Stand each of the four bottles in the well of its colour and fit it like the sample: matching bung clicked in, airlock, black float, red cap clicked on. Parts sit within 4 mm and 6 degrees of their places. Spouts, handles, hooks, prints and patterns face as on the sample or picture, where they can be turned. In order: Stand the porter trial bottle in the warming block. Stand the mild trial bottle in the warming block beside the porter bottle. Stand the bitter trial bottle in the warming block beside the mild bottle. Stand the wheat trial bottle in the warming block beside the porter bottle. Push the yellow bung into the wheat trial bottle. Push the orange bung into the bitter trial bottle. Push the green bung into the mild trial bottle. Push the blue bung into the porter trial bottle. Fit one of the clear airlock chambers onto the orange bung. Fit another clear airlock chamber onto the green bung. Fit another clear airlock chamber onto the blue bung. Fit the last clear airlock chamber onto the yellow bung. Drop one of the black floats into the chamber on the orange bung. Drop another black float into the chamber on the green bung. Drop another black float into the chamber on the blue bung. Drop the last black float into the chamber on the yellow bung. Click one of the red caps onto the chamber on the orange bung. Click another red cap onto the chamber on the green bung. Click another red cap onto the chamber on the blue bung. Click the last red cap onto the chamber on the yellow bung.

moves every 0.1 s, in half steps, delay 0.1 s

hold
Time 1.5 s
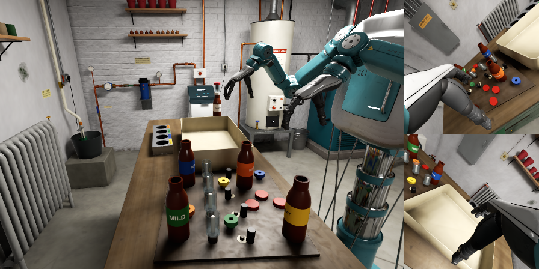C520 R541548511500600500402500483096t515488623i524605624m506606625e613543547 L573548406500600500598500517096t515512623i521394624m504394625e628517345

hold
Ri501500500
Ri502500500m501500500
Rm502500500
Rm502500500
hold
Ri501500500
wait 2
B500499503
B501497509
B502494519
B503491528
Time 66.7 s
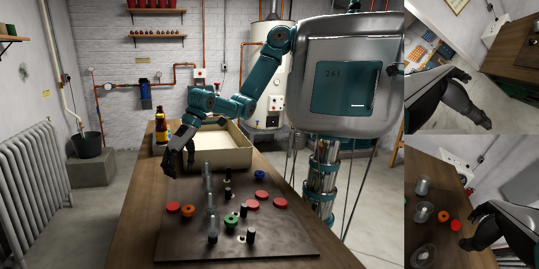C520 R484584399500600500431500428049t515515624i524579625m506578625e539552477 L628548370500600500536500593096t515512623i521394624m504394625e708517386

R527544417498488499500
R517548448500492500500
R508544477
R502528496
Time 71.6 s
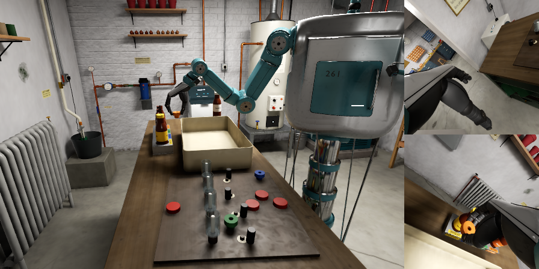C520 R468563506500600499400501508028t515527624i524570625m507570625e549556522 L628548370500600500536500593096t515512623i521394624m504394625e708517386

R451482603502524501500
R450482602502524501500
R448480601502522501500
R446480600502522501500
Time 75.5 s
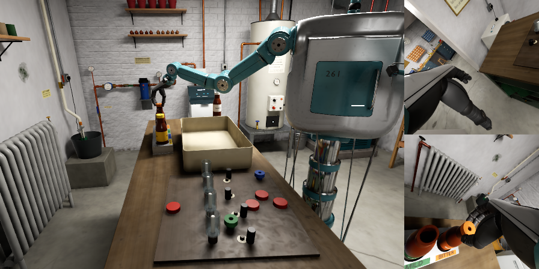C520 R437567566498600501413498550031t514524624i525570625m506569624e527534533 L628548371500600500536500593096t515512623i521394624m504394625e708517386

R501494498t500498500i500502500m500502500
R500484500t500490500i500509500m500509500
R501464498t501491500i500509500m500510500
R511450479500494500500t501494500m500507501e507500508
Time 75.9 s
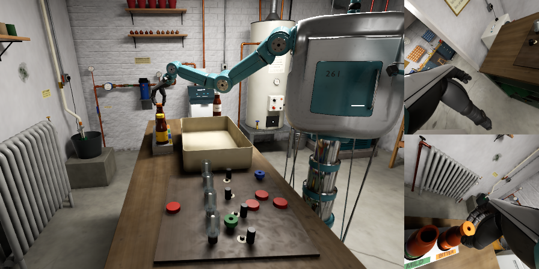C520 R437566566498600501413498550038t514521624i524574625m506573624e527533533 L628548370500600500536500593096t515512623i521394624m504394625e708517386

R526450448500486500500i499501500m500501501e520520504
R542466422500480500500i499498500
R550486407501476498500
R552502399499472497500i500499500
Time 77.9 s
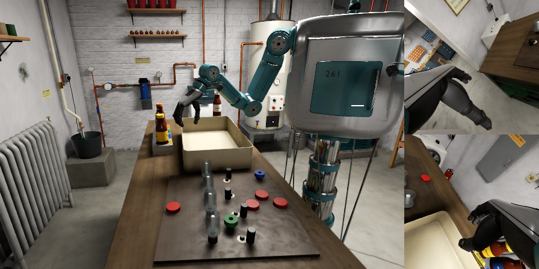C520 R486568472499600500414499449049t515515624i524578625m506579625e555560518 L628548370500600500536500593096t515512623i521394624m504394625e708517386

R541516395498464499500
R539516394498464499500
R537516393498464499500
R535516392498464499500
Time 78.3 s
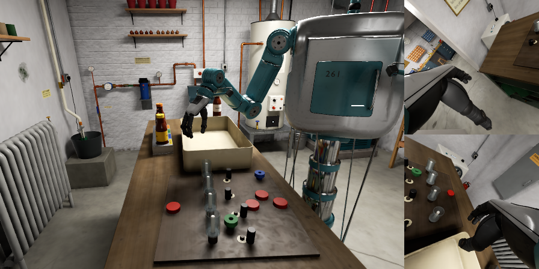C520 R494571449499600501430500429049t515515624i524578625m506579625e553560511 L628548370500600500536500593096t515512623i521394624m504394625e708517386

R535516392498464499500
R535516392498466499500
R533516393498466499500
R531516392500466500500
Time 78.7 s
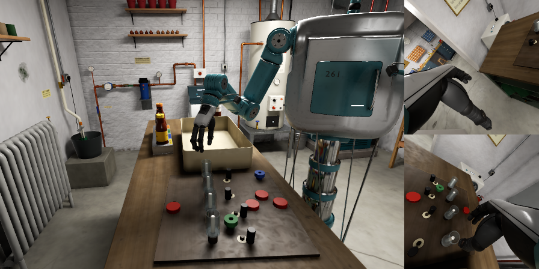C520 R502575427500600500451500413049t515515624i524578625m506579625e548560501 L628548370500600500536500593096t515512623i521394624m504394625e708517386

R531516392500468500500
R534516391498470499500
R534516391498470499500
R533520393498472499500
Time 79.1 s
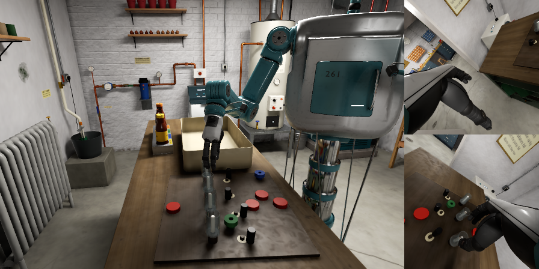C520 R509578404500600501473501404049t515515624i524578625m506579625e544557486 L628548370500600500536500593096t515512623i521394624m504394625e708517386

R532528394498472499500
R531538401498474499500
R527552412498478499500
R520558438497484501500
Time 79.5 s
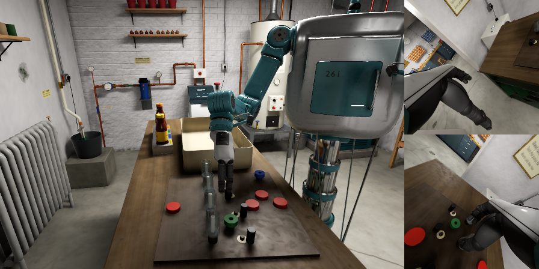C520 R516584382500600501493501400049t515515624i524578625m506579625e543551469 L628548370500600500536500593096t515512623i521394624m504394625e708517386

R512554470
R504540493
R500522500500500500500
hold
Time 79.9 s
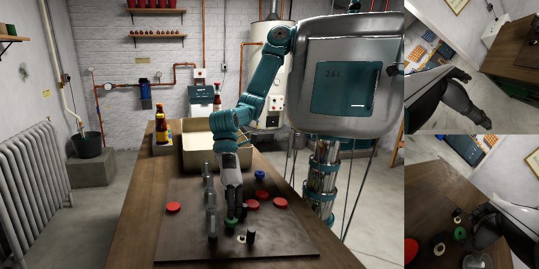C520 R519595374500600500500500400049t515515624i524578625m506579625e545549463 L628548370500600500536500593096t515512623i521394624m504394625e708517386

hold
hold
R500500500
hold
R500504500t500503500i500498500m500497500
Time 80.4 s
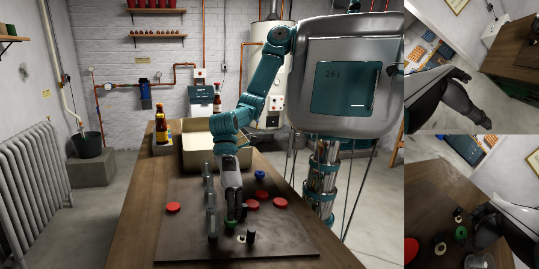C520 R519596374500600500500500400049t515515624i524578625m506579625e545549463 L628548371500600500536500593096t515512623i521394624m504394625e708517386

R500518500i500499500m500498499
R500536500t501511499i500495500m500495499
R500542500t500501500i500500501m500499500
R499538502t500509499i500495500m500495500
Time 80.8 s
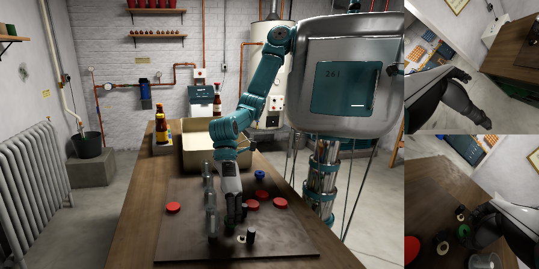C520 R519601374500600500500500400039t516521624i524575625m506575625e546549462 L628548370500600500536500593096t515512623i521394624m504394625e708517386

R499522502t499498501i500499500m500500501
R500508500
hold
Rt500503500i500497500m500497500
Rt500506500i500495500m500494500
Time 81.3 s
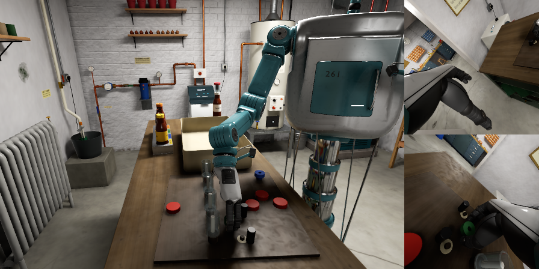C520 R519604374500600500500500400039t515520625i524574625m506574626e546549462 L628548370500600500536500593096t515512623i521394624m504394625e708517386

Ri500495500
Rt500505500i500495500m500494500
Rt500500499i500498500m500500499
Rt501511497i499496499m500495498
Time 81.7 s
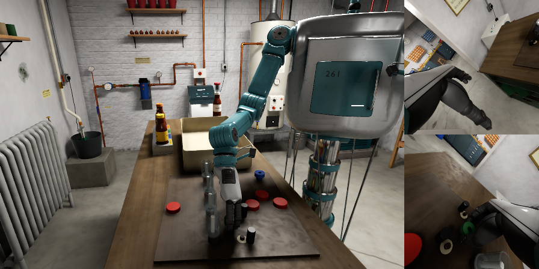C520 R519604374500600500500500400031t515524625i524569626m506570626e546549462 L628548370500600500536500593096t515512623i521394624m504394625e708517386

Rt502521494i499492498m500491496
Rt502528491i499488496m500487495
R500498500
R500484500
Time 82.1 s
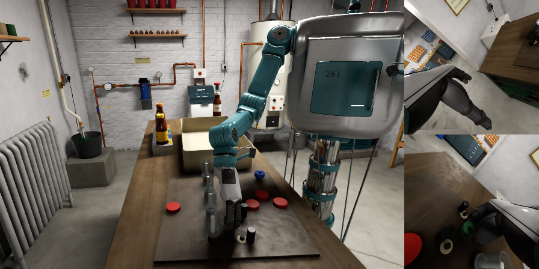C520 R519604374500600500500500400028t516526624i524568625m506570625e546549462 L628548370500600500536500593096t515512623i521394624m504394625e708517386

R499466502500502500500i498489497m499487495
R497442510500506500500
R493420521500512500500e500510521
R487410541500518500500
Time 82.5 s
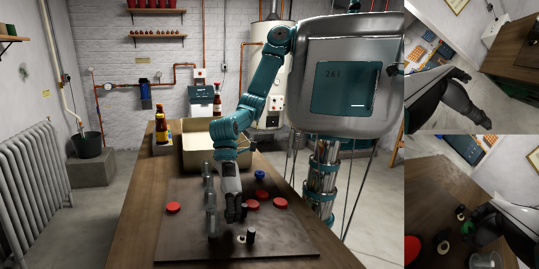C520 R519598374500600500498500400028t515526624i524568625m506569625e546549464 L628548370500600500536500593096t515512623i521394624m504394625e708517386

R481414560501520498500
R473428581501522498500
R468444594500524500500
R467460603500524500500
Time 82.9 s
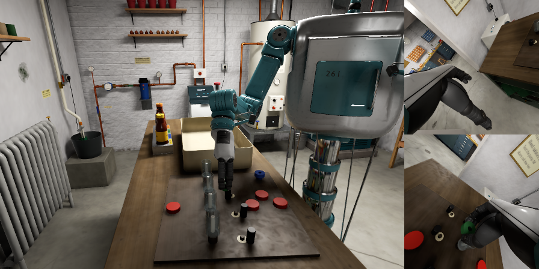C520 R515580386500600500484500401028t515526624i524568625m506569625e544553472 L628548370500600500536500593096t515512623i521394624m504394625e708517386

R467472607501524498500
R466480609503526499500e505516571
R464486610503528499500e510514569
R464486610503528499500e510512569
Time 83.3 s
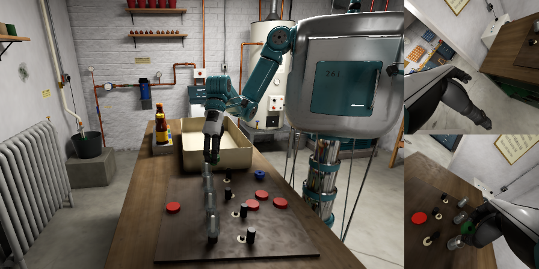C520 R507573408500600499467499406028t515526624i524568625m506569625e544557488 L628548371500600500536500593096t515512623i521394624m504394625e708517386

R464486610501528498500
R462486609500528500500
R460484608502528501500
R460484608502528501500
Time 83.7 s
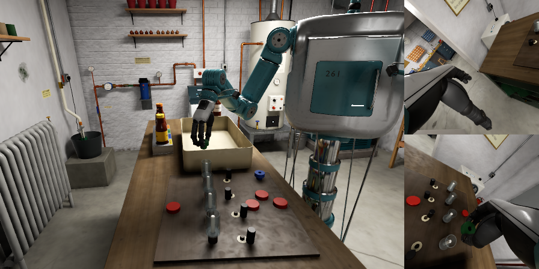C520 R500570431500600499448499415028t515526624i524568625m506569625e546559502 L628548370500600500536500593096t515512623i521394624m504394625e708517386

R458484607503530499500
R457486606501530498500
R457484606500530500500
R455484605502528501500
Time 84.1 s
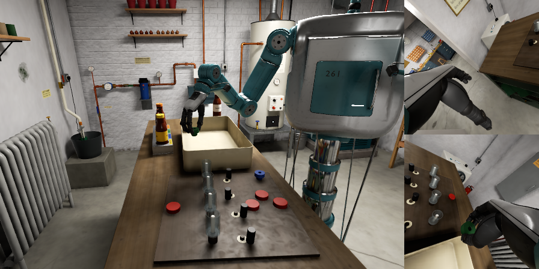C520 R491566453500600500431500427028t515526624i524568625m506569625e548558513 L628548370500600500536500593096t515512623i521394624m504394625e708517386

R453484604502528501500
R450484605502530501500
R450484605502530501500e494490520
R450484602501528498500
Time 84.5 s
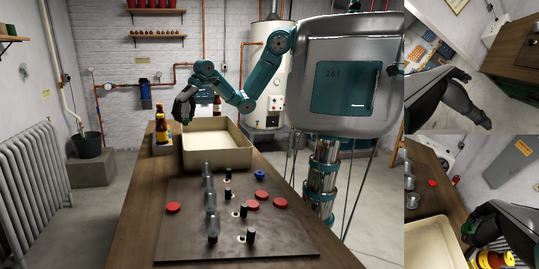C520 R480563475500600499417500444028t515526624i524568625m506569625e549556521 L628548370500600500536500593096t515512623i521394624m504394625e708517386

R449484600501528498500
R446484600502528501500
R444484599502528501500
R444484599502526501500
